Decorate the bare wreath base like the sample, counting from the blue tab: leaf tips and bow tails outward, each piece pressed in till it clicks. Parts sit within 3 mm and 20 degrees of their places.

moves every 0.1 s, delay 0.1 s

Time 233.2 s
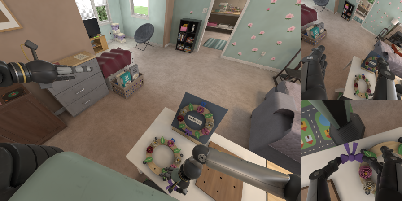C548 R531695269479596484431496572051t500465644i523578645m500534646r477578645e617610254 L425563348549542576587466463126t500576645i523426647m500426647r477426647e365568231

R453501544500490500500e446484559
R463504536500492500500e454488540
R475508525501495500500
R488513511501497500500
R496516503
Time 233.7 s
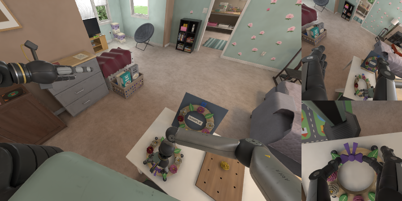C548 R511697288482597481421497561051t500465644i523578645m500534646r477578645e592605280 L425563347549542576586466463126t500576645i523426647m500426647r477426647e366569230

R501516500500500501500
R501513499
R500509499
R500504499501500500500
R500502499
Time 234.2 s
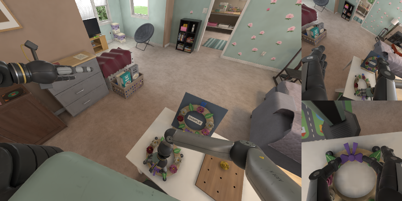C548 R510703289482596481420497560051t500465644i523578645m500534646r477578645e588608279 L425563348549542576586466463126t500576645i523426647m500426647r477426647e365569230

hold
hold
hold
hold
Rt500531490i500513492r500513493
Ri500518489r500518489
